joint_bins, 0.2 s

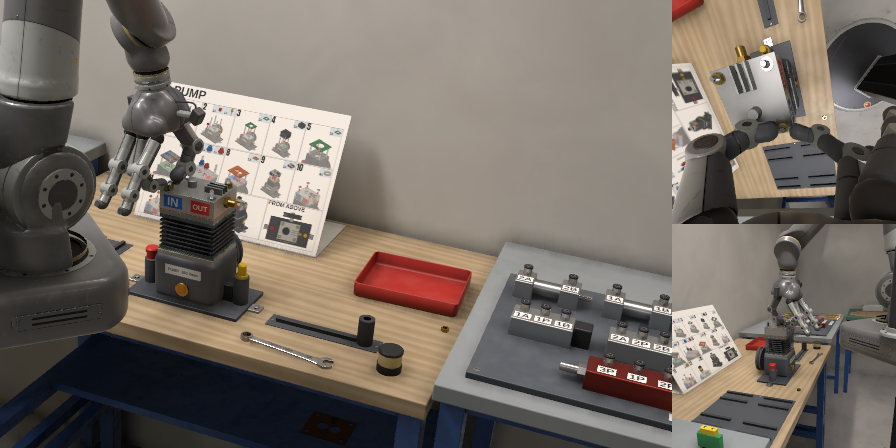R joints -18 2 33 132 -28 49 -155, 337 270 1000, 17 -3 -99, -90 -40 -14, 13, tips 0 -19 158, 30 124 157, 0 17 160, -30 121 160. Torso joints 748. Base. Camera -183 -1186 1596, 47 79 -39, 88 -47 9

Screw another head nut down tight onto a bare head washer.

128 128 128 128 128 128 127 5 128 132 128 128 128 128 128 124 128 128 128 128 128 128 128 128
